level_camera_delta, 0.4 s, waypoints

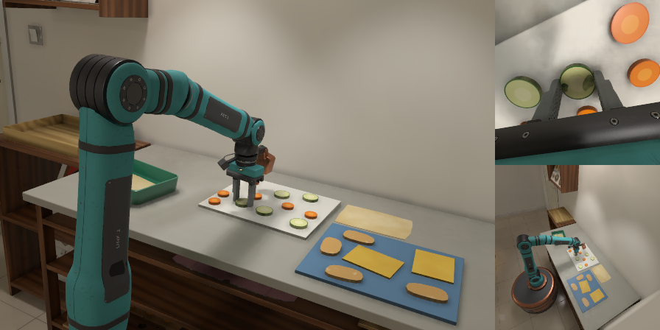R 25 575 1297, 0 100 0, -78 0 62, 46. Camera 600, 2 33 94, 100 -7 0

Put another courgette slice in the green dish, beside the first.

R473438512500500500499
